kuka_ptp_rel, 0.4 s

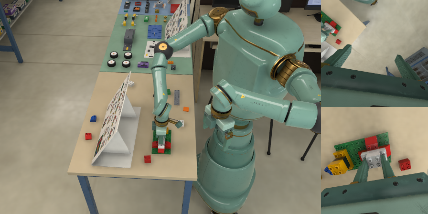R joints 79 8 -113 70 -117 73 -102, 468 -38 64, 0 -1 -100, 52 86 -1, 31. L joints 120 57 -108 114 139 -107 89, 411 269 375, 0 0 -100, 0 100 0, 110. Torso joints 424. Base. Camera 922 790 1213, -34 -63 -70, -88 47 0

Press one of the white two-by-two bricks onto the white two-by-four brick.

R: PTP_REL {A1 0.15, A2 0.05, A3 0.02, A4 0.23, A5 0.03, A6 0.14, A7 0.15}
R: GRIP(46.5)
L: PTP_REL {A1 0.00, A2 0.01, A3 0.00, A4 0.05, A5 -0.01, A6 0.01, A7 0.03}
